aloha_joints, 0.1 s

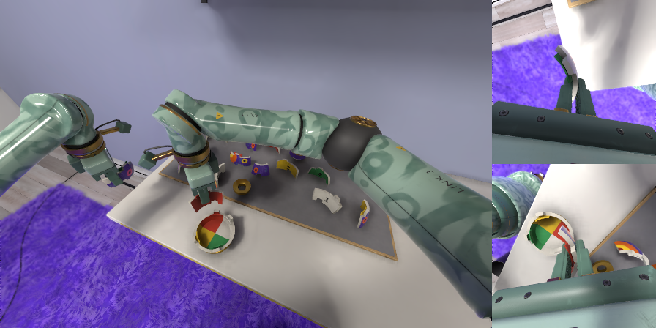R joints 97 0 -82 86 -135 121 -66, 453 68 106, -5 0 -100, 94 34 -5, 10. L joints 73 49 -49 101 119 -139 -143, 545 317 97, 12 7 -99, -81 -57 -14, 8. Torso joints 240. Base. Camera 191 -9 462, 71 -8 -70, -11 -99 0
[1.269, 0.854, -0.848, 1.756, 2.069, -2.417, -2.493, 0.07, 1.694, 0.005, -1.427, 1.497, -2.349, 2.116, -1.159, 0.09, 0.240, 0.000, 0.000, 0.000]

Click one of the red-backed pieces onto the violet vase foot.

[1.269, 0.854, -0.849, 1.756, 2.069, -2.418, -2.493, 0.00, 1.656, 0.008, -1.447, 1.502, -2.366, 2.081, -1.140, 0.00, 0.240, 0.000, 0.000, 0.000]
